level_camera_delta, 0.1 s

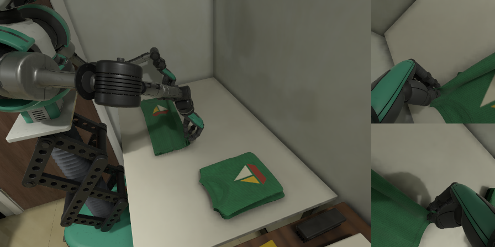R -40 592 673, -39 91 -12, 87 40 30, 0, tips 13 39 125, 22 51 126, 1 50 126, -12 47 122, -27 49 109. L -158 586 1071, -32 94 -12, -89 -34 -30, 0, tips 15 -37 125, 22 -52 126, 4 -50 125, -13 -47 122, -28 -49 109. Base. Camera 1419, -5 62 79, 100 8 0

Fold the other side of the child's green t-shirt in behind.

R511505504500500500500t507539479i497476488m504487493r500500500l500500500 L508508503500500500500t504461478i496523489m501510494r500499500l500500500 B500500500
